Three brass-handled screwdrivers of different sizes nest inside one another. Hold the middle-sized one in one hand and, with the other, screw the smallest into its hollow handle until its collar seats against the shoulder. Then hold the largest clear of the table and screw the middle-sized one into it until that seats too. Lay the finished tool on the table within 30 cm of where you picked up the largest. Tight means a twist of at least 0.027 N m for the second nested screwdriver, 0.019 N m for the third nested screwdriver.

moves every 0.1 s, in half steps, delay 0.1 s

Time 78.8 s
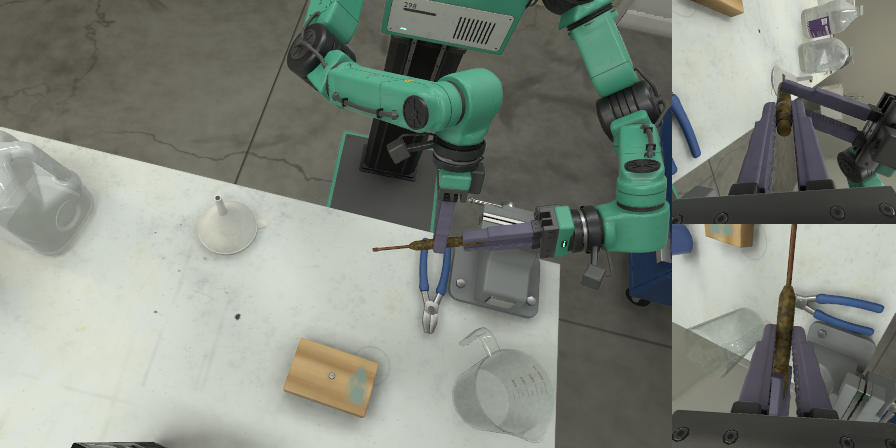C565 R545665316504588452518547587015e496644391 L553660316406535501466407515014e636658383

hold
hold
hold
L500498504508496499500
L500498504540484499500
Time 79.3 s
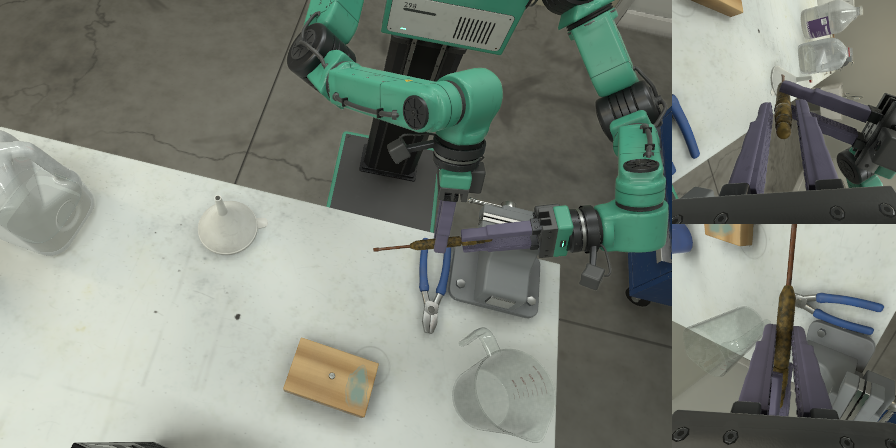C565 R545665316504588452518547587015e496645391 L553660316406535501466407514022e636658383

L498498504576472500500e506488496
L498498502594464499500
L500498502598462498500
L498498504598464500500
L498498504598464500500
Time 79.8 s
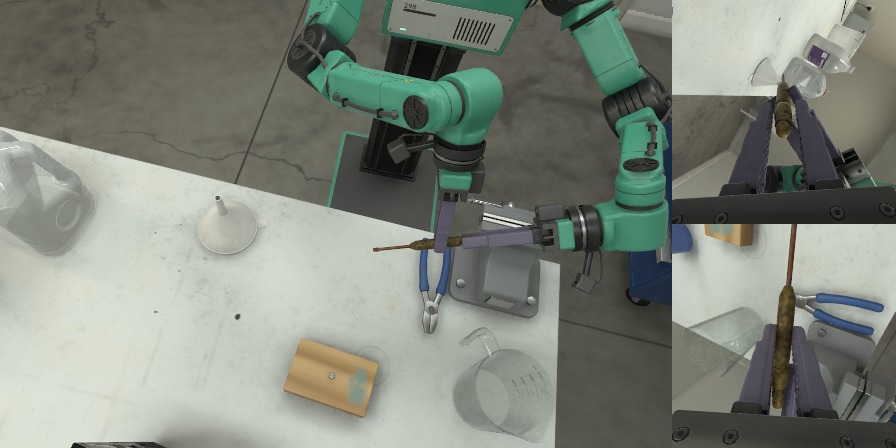C565 R545665316504588452518547587015e496645391 L553660316406535500472426439022e638656383

L500498504598464498500e506482498
L500498504598464498500
L498498504598462498500
L498498502598462498500
L498498504596464498500
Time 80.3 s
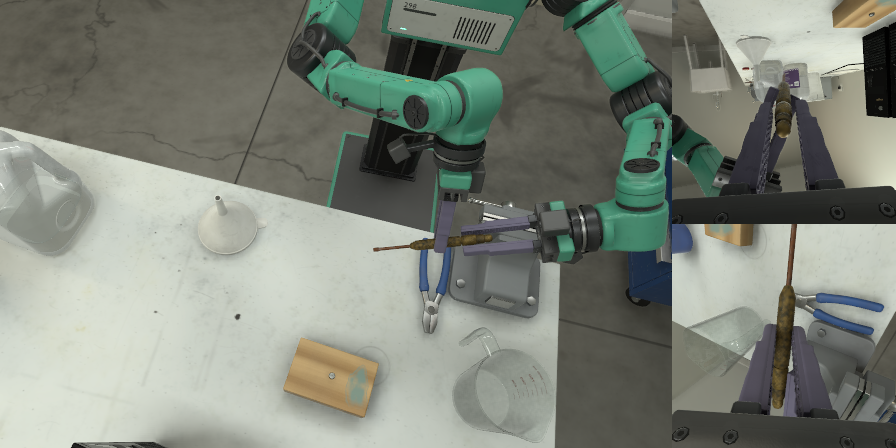C565 R545665316504588452518547587015e496645391 L553660317407536500503507400022e640653383

L498498504596464498500e504482496
L498498504598464500500
L500498502598462500500
L500498504598464498500
L498496504598464498500e500482496
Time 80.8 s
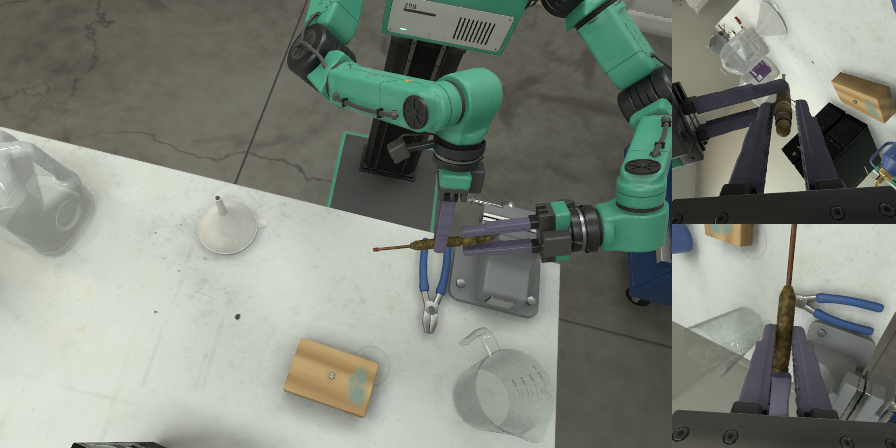C565 R545665316504588452518547587015e496645391 L553660316406535500531582451022e642649383

L498498504598464498500
L500498504596464500500
L500498504596464500500
L498496502598464498500e500482496
L498496502598464498500
